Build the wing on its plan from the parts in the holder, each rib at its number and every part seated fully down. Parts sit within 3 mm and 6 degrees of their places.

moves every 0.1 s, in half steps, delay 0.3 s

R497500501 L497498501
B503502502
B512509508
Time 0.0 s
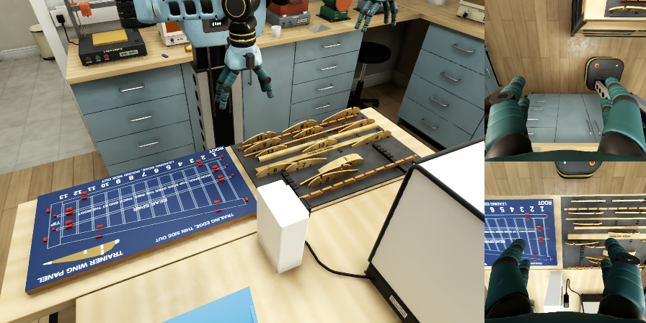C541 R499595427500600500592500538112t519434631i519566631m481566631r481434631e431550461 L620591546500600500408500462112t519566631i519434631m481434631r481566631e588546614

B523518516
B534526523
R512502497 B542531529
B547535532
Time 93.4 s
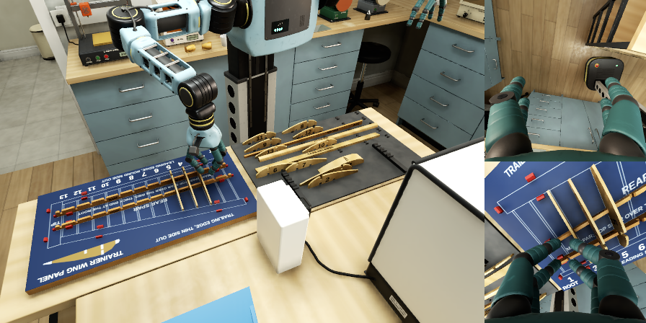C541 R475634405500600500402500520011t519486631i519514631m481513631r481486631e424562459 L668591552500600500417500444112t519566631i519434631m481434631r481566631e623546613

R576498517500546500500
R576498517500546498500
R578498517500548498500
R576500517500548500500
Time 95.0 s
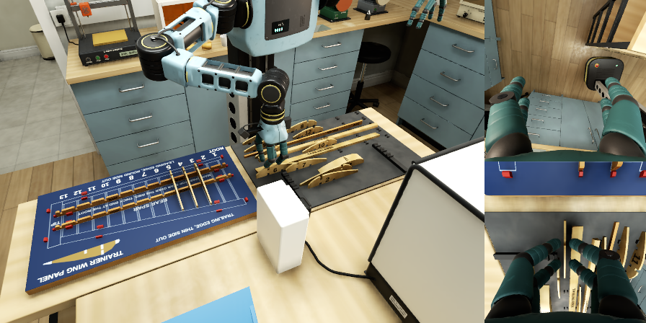C541 R517638413500600501461499592011t519487631i519514631m481513631r481486631e445573439 L668591552500600500417500444112t519566631i519434631m481434631r481566631e623546613

hold
R498508502500502500500
R498518502
R498528502
R498532502
R498528502
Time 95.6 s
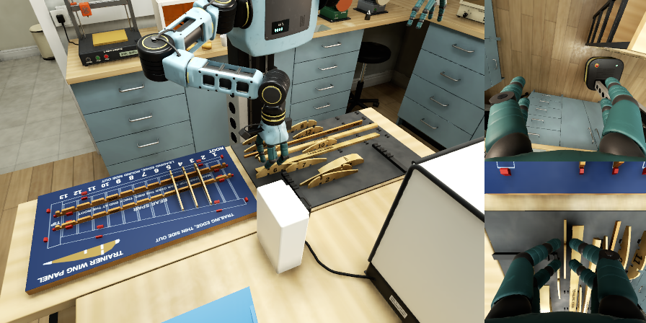C541 R517638413500600500461499592011t519487631i519514631m481513631r481486631e446573439 L668591552500600500417500444112t519566631i519434631m481434631r481566631e623546613

R498522502
R498514502
hold
hold
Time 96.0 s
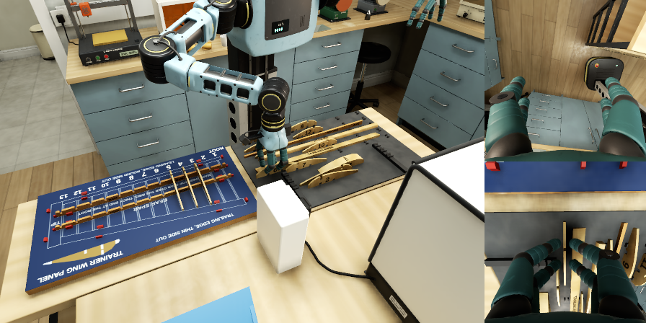C541 R517643413500600501462499592011t519487631i519514631m481513631r481486631e446575439 L668591552500600500417500444112t519566631i519434631m481434631r481566631e623546613

hold
Rt500506500i500495500m500495500r500506500
hold
Rt500506500m500495500r500506500
Rt500505500i500495500m500495500r500506500
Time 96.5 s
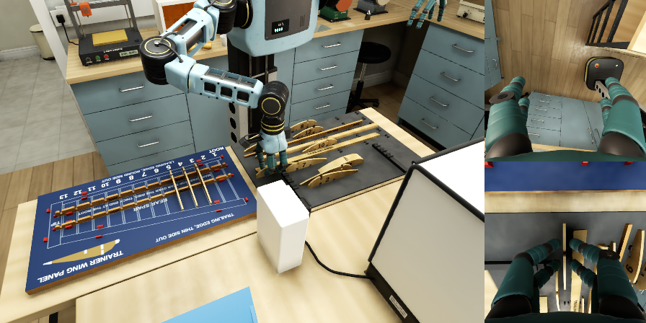C541 R517645414500600501462499592011t519487631i519514631m481513631r481486631e446575439 L668591552500600500417500444112t519566631i519434631m481434631r481566631e623546613

Rt500501499i500501500m500497500r500505499
Rt500506497i500493497m500492497r500508496
Rt500510494i500485492m500485492r500514492
Rt500513493i500479489m500480488r500519489
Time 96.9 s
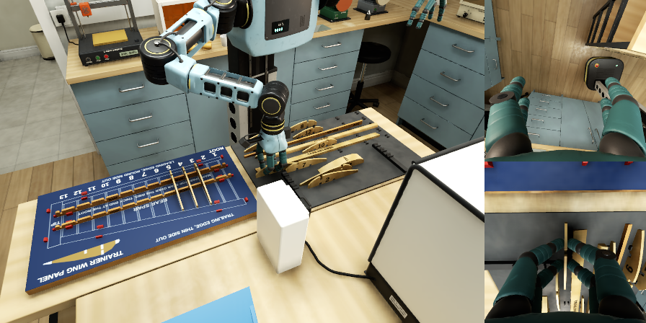C541 R517645414500600501462499592001t519492632i519510632m481509632r481491632e446575439 L668591552500600500417500444112t519566631i519434631m481434631r481566631e623546613

Rt500512494m500481489
Ri500481490
hold
Rt500511495
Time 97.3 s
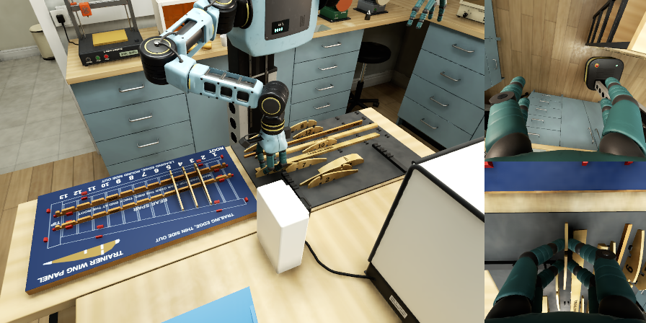C541 R517645414500600501462499592000t519494630i519509631m481508631r481493631e446575439 L668591552500600500417500444112t519566631i519434631m481434631r481566631e623546613

R500498500
R498488500
R498476500
R498456502
R498442502
R500436502
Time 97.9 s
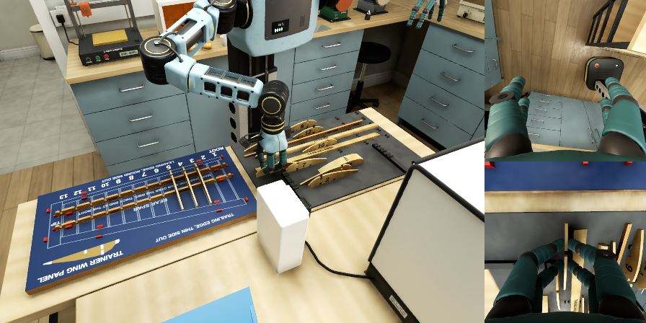C541 R517644413500600501462499592000t519494630i519509630m481508631r481493631e446575439 L668591552500600500417500444112t519566631i519434631m481434631r481566631e623546613

R498442502500502500500
R486460498500512500500
R470480495500522500500
R451494492500534500500
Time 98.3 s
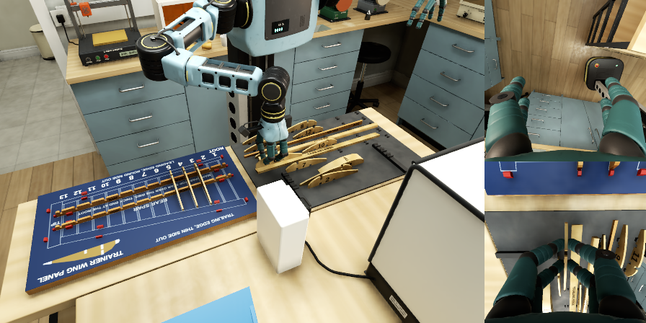C541 R517635414500600500462500592000t519494630i519509630m481508631r481493631e445573439 L668591552500600500417500444112t519566631i519434631m481434631r481566631e623546613

R435498489500540500500
R421500485500544500500
R414500483500546500500
R412500483500548500500
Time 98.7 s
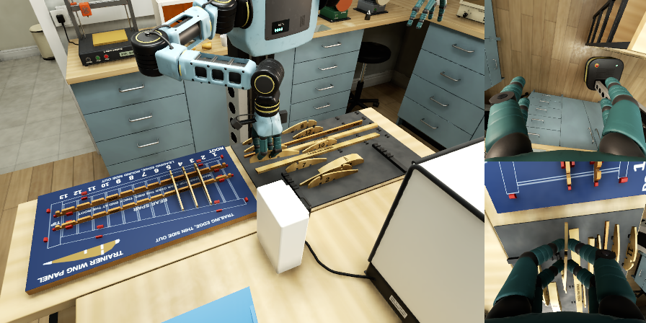C541 R512631412500600500475500597000t519494630i519509630m481508631r481493631e442571441 L668591552500600500417500444112t519566631i519434631m481434631r481566631e623546613

R412500483500548500500
R412498483500546500500
R410498483500546500500
R410500483500546502500
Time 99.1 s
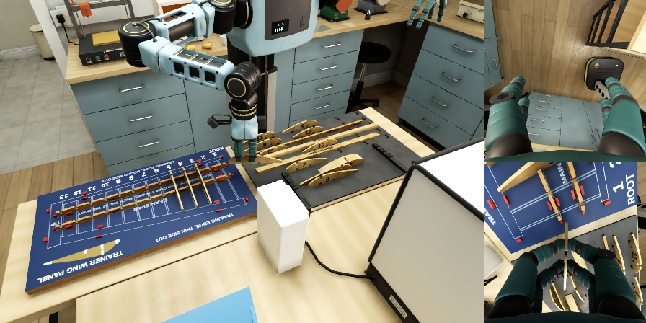C541 R497631409500600500502500600000t519494630i519509630m481508631r481493631e433567448 L668591552500600500417500444112t519566631i519434631m481434631r481566631e623546613

R409500485500546502500
R410500483500546502500
R412498483500546500500
R411498485500546500500
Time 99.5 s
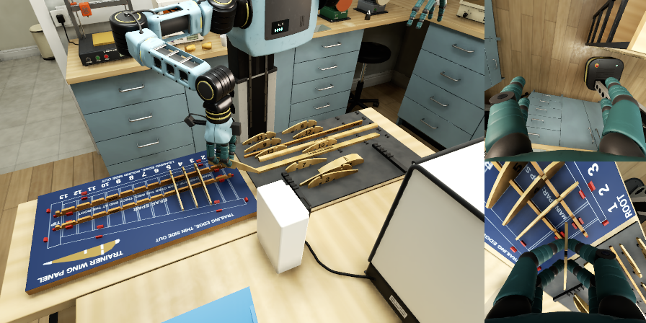C541 R480631406500600500533500594000t519494630i519509630m481508631r481493631e425562457 L668591552500600500417500444112t519566631i519434631m481434631r481566631e623546613

R409498485498548500500e480492533
R409500485498548502500
R412500483500546502500
R418500484500546502500
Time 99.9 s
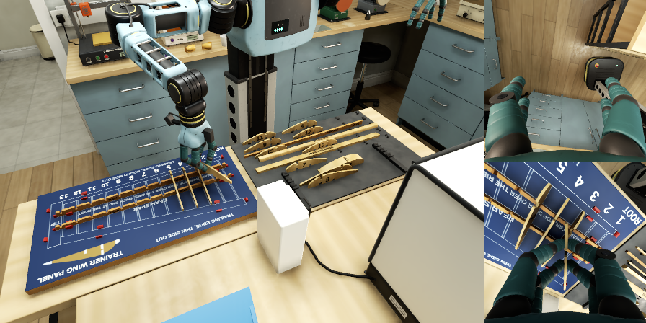C541 R467631403500600500554500584000t519494630i519509630m481508631r481493631e422560462 L668591552500600500417500444112t519566631i519434631m481434631r481566631e623546613

R423498485500546500500
R435498489500546500500
R445500491500546502500
R457508493500540502500
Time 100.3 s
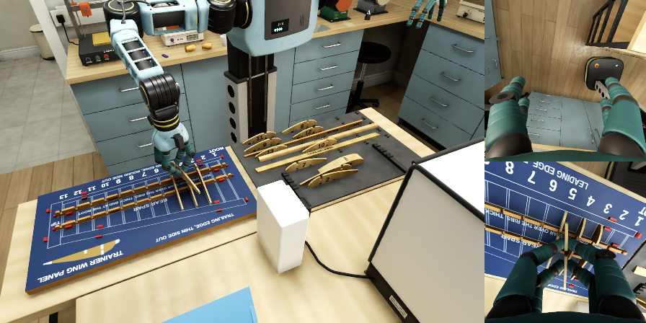C541 R452631400500600500576500565000t519494630i519509630m481508631r481493631e420559467 L668591552500600500417500444112t519566631i519434631m481434631r481566631e623546613

R466516494498530502500
R476522496498518500500
R484524497
R492520501
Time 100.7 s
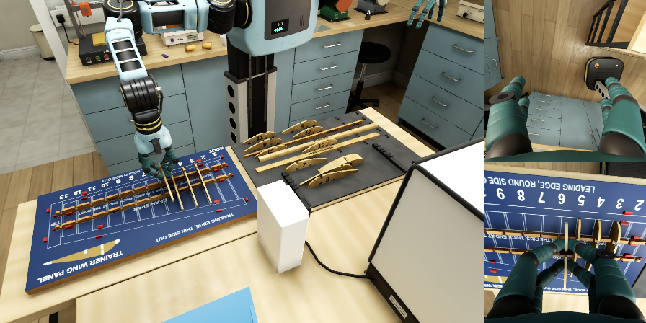C541 R443632398500600500590500544000t519494630i519509630m481508631r481493631e419558468 L668591552500600500417500444112t519566631i519434631m481434631r481566631e623546613

R496514501
Rt500510496i500481490m500481490
R500502502
hold
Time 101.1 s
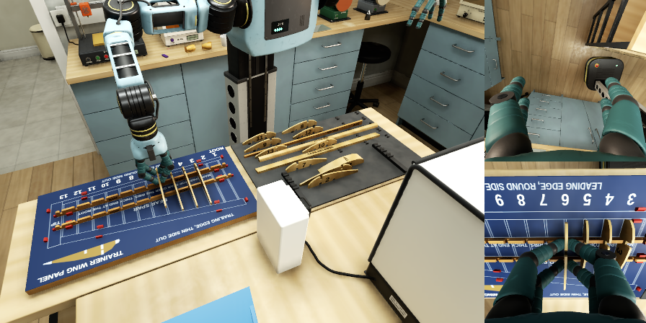C541 R441636397500600499592500539000t519494630i519509630m481508631r481493631e419558468 L668591552500600500417500444112t519566631i519434631m481434631r481566631e623546613

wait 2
R500502502500498500500
R498506502502496500500
R498510502502494500500
R498512502
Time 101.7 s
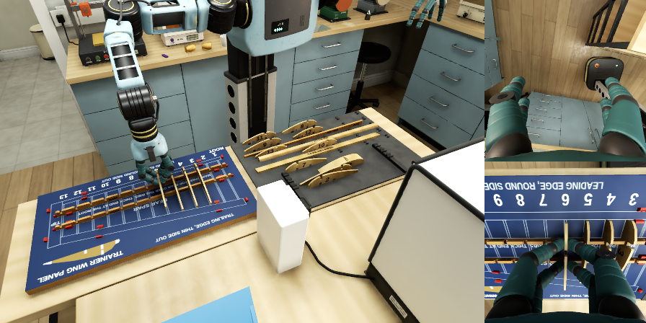C541 R441637397500600499592500539000t519494631i519509630m481507631r481493631e419558468 L668591552500600500417500444112t519566631i519434631m481434631r481566631e623546613

R500512502
R500512500
R500512500
R500512502
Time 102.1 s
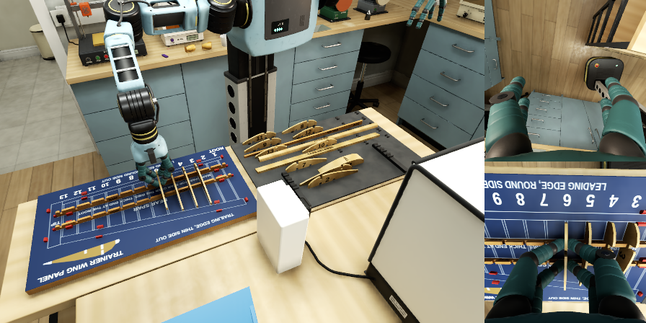C541 R440638398500600500591500541000t519494631i519509630m481507631r481493631e420559467 L668591552500600500417500444112t519566631i519434631m481434631r481566631e623546613

R500512502
R500512502
R500510502
hold
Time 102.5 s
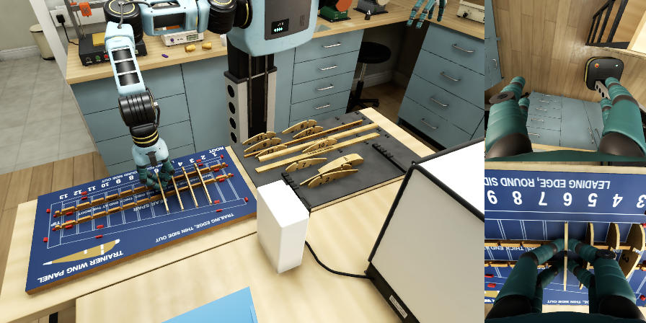C541 R440641397500600500591500542000t519494631i519509630m481507631r481493631e420559466 L668591552500600500417500444112t519566631i519434631m481434631r481566631e623546613

hold
hold
R498500500
hold
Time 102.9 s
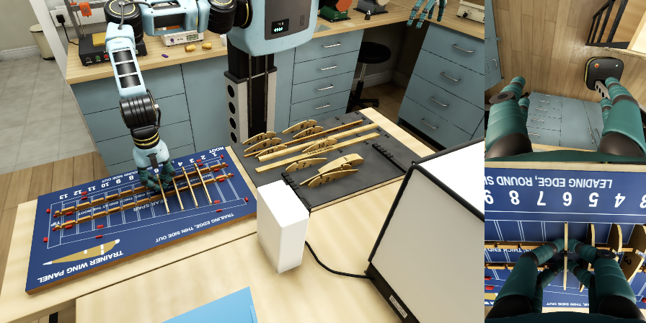C541 R440642397500600500591500541000t519494631i519508630m481507631r481493631e420559466 L668591552500600500417500444112t519566631i519434631m481434631r481566631e623546613

hold
hold
hold
hold
